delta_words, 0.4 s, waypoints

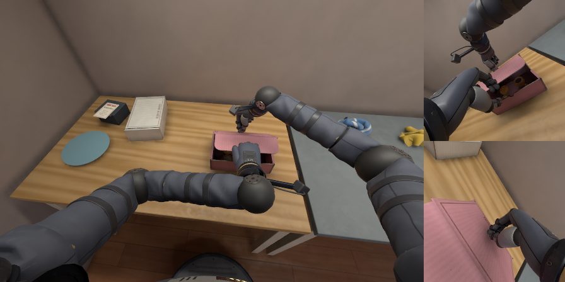R 127 516 491, 5 99 -13, -34 14 93, 0, tips 16 47 122, 25 52 126, 6 48 124, -10 42 59, -21 41 54. L 115 462 302, 3 93 37, -8 37 -92, 21, tips 15 -29 125, 24 -65 125, 7 -65 126, -10 -41 66, -21 -40 59. Base. Head 3 50. Camera 655, 0 77 64, 100 0 0

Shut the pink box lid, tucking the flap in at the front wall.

R near 2t500502499i498495498m500498499r500499500l500500500 L right 1 down 4 away 4 tipaway 0 close 11t500493500i500504500m500506500l499500500 B500500500
